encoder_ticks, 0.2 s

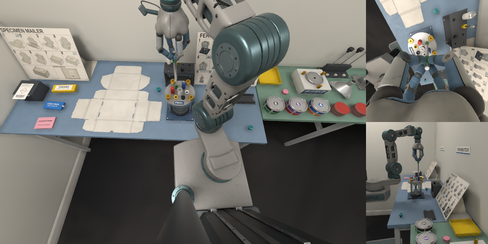R joints -14 -13 -12 98 -2 94 98, 456 165 377, 0 0 -100, 38 -93 0, 13, tips 0 -16 156, 16 0 157, 0 16 157, -16 0 157. Torso joints 588. Base. Camera -1 160 756, 40 -3 -92, -6 -100 0
1888,1894,1914,3163,2021,3114,3159,13,0,-16,156,16,0,157,0,16,157,-16,0,157,588,0,0,2048

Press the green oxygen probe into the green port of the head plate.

1888,1893,1915,3161,2026,3115,3155,0,0,-11,154,5,0,151,0,4,151,-5,0,151,588,0,0,2048
